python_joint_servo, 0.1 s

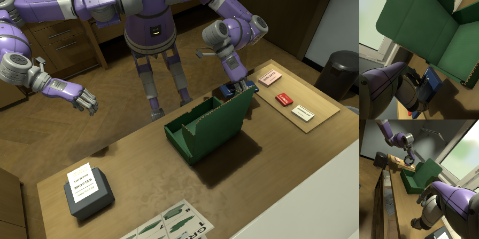R joints 79 103 -58 113 138 -53 -68, 388 -345 198, 9 15 -98, 48 86 17, 42, tips 15 18 124, 21 75 125, 4 75 125, -12 76 121. L joints 65 43 -45 135 17 -113 43, 451 207 123, 0 37 -93, -100 0 0, 50, tips 16 -13 124, 24 -79 125, 7 -76 125, -10 -44 55. Torso joints 380. Base. Camera 954 -159 722, -59 14 -79, 33 94 -9
right.servo_j([1.380, 1.796, -1.010, 1.970, 2.412, -0.926, -1.182])
right.gripper.move(0.042)
right.move_thumb(0.015, 0.018, 0.124)
right.move_index(0.021, 0.075, 0.125)
right.move_middle(0.004, 0.075, 0.125)
right.move_ring(-0.012, 0.076, 0.121)
left.servo_j([1.142, 0.748, -0.782, 2.361, 0.288, -1.973, 0.751])
left.gripper.move(0.050)
left.move_thumb(0.016, -0.013, 0.124)
left.move_index(0.024, -0.079, 0.125)
left.move_middle(0.007, -0.076, 0.125)
left.move_ring(-0.010, -0.044, 0.055)
torso.move(0.380)
base.move(0.000, 0.000, 0.000)

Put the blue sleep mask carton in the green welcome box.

right.servo_j([1.377, 1.794, -1.017, 1.969, 2.413, -0.922, -1.188])
right.move_ring(-0.013, 0.076, 0.121)
left.servo_j([1.442, 0.779, -1.162, 2.355, 0.427, -2.015, 1.090])
left.gripper.move(0.035)
left.move_thumb(0.018, -0.035, 0.121)
left.move_index(0.023, -0.066, 0.124)
left.move_middle(0.006, -0.067, 0.123)
torso.move(0.382)
